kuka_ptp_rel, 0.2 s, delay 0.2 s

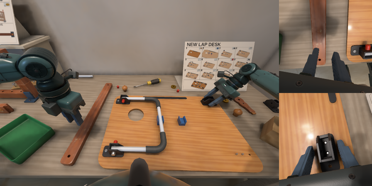R joints 70 53 -67 54 107 -88 -91, 546 -383 34, 2 51 -86, 100 -2 1, 49. L joints 113 61 -105 128 103 -88 -133, 346 226 133, -1 0 -100, -32 -95 1, 28. Torso joints 253. Base. Head 0 40. Camera 114 0 451, 77 0 -64, 0 -100 0

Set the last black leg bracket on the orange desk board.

R: PTP_REL {A1 1.51, A2 0.67, A3 -0.49, A4 1.47, A5 -1.58, A6 -0.79, A7 8.00}
